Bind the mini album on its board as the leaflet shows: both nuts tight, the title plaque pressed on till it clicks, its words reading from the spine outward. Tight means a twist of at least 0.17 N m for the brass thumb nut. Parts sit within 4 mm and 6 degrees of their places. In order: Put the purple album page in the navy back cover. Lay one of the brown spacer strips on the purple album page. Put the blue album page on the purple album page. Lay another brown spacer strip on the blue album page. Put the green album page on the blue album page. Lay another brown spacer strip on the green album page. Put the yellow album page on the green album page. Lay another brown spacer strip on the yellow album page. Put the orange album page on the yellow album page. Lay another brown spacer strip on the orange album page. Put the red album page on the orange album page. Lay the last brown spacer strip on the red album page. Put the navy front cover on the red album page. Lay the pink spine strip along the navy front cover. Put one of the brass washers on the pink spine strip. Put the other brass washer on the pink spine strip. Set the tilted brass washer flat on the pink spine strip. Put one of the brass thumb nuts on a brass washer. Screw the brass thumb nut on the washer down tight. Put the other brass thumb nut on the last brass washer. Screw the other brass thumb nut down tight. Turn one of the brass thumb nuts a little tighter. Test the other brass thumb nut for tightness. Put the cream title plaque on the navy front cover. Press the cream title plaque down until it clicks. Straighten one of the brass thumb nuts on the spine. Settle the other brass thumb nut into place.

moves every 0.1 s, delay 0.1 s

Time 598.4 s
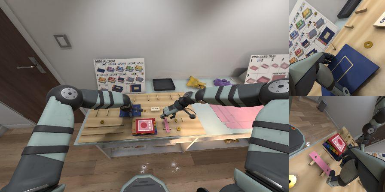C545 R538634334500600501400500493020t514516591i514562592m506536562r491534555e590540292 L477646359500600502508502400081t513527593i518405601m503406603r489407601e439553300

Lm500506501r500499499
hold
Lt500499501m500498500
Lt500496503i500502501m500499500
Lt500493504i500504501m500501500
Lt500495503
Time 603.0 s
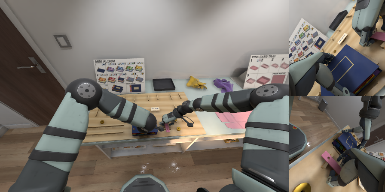C545 R538646329500600500400500493020t514516591i514562592m506536562r491534555e591546295 L503640326501600501506501400081t513523596i518406601m504409605r489408601e460544296

hold
Rt500502500i500498500 Lm500504501r501502501
Rt500505500i500495500 L499498499t499500500i500501500m500501500r500501500
Lt500501500i500499500m500499500r500499500
Ri500495500 L499497499t500501499i500499499
Rt501502500i501495500 L499495498t500501499i500499499m500499499r500499499
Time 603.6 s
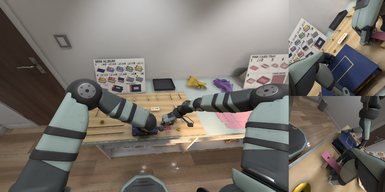C545 R538646329500600500400500493015t514520591i514558592m506536562r491534555e591546295 L503640326501600501506501400081t514523596i518405601m504408605r489407600e460544297

Rt501502500i501495500 L500491498t500502499i500499499m500499499r500499499
Rt501502500i501495500 L500485499t500504497i500496498m500497498r500497498
Rt500503500i500495500 L499481499t500505496i500493495m500493495r500492495
Rt499500499i500498499 L499484499i500493495m500490493r500491494
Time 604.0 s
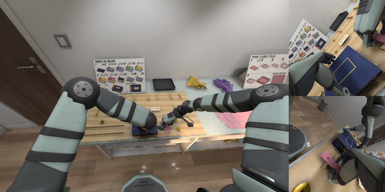C545 R538646329500600500400500493010t515522591i515553592m506536562r491534555e591546295 L503636326501600501506501400081t513525595i518404600m504407604r489405599e459542295

Rt500503498i501497498m500500498r500500498 L499490499t500501499m500490493r500492495
Rm500500497 L499495499t500499501
Rt501505498i501495498r500500498 Lt500498502i500499500
Ri500494498m500500497r500500498 Lt500497502r500499499
